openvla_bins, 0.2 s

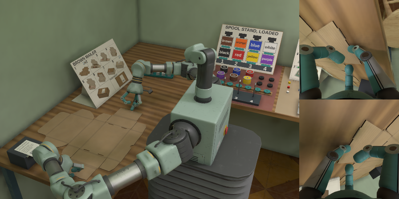R -104 50 1784, -20 97 11, -38 3 -92, 12, tips 0 -4 149, 17 9 108, -16 10 108. L -340 325 1357, 21 51 83, -37 83 -41, 12, tips 0 4 149, 16 -9 108, -16 -10 108. Base. Camera 1817, -1 -84 -54

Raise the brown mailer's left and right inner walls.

128 124 124 128 128 128 21 128 129 127 128 128 128 128 128 128 129 123 126 128 128 128 23 128 127 127 128 128 128 128 128 128 128 128 128
